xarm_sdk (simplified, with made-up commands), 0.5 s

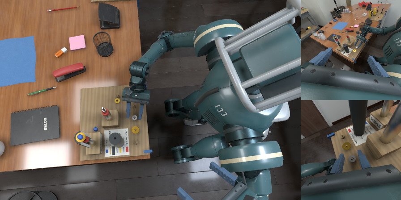R 401 -22 40, 21 73 -65, 96 -28 0, 42. L 247 248 378, 53 -68 -51, -85 -39 -36, 110. Base. Camera 371 208 952, -5 -31 -95, -99 13 1
right.set_servo_cartesian([401.3, -22.0, 40.3, -179.8, -49.4, 73.5])
right.set_gripper_position(321)
left.set_servo_cartesian([246.6, 247.6, 377.6, -144.8, -51.3, -94.0])
left.set_gripper_position(850)
base.move(0.0, 0.0, 0.0)

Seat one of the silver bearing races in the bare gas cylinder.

right.set_servo_cartesian([401.5, -22.0, 30.2, -179.8, -49.4, 73.3])
left.set_servo_cartesian([246.6, 247.7, 377.6, -144.8, -51.3, -94.0])
base.move(-0.2, 0.1, 0.0)
